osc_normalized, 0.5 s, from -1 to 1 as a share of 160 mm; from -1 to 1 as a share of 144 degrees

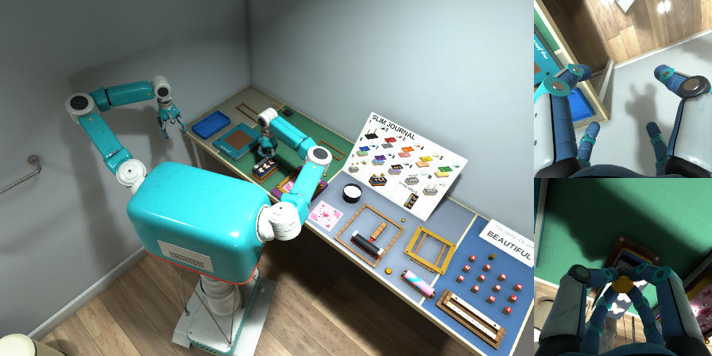R 511 -63 79, 1 0 -100, -65 -76 0, 17, tips 0 -16 121, 16 0 121, 0 14 120, -15 0 121. L 405 344 208, -1 0 -100, -100 0 1, 93, tips 0 53 123, 53 0 124, 0 -53 123, -54 0 123. Base. Camera -485 -414 1194, 60 21 -77, 33 -94 -1

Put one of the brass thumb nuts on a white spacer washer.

[-0.001, -0.001, -0.043, 0.000, 0.000, 0.000, 0.96, 0.000, 0.000, 0.000, 0.000, 0.000, -0.006, 0.000, 0.000, 0.000, 0.000, 0.000, 0.000, 0.000, 0.000, 0.000, 0.000, 0.000, 0.000, -0.47, 0.000, 0.000, 0.000, 0.000, 0.000, 0.000, 0.000, 0.000, 0.000, 0.000, 0.000, 0.000, 0.000, 0.000, 0.000]
